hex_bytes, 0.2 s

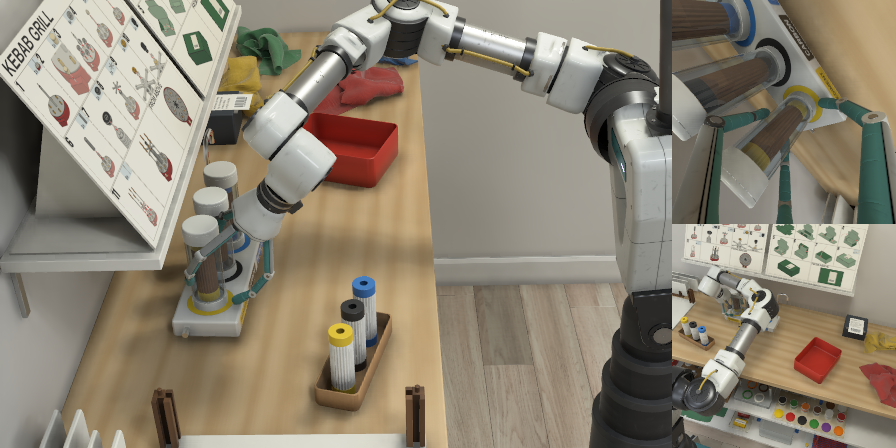R -261 950 1330, -61 78 16, 16 32 -94, 72, tips 0 -32 203, 56 33 200, -25 17 201. Base. Camera 1042, -3 54 84, 100 5 0

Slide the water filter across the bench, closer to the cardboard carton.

89085077678F7BB75EADF800800800800800800800800800800800800
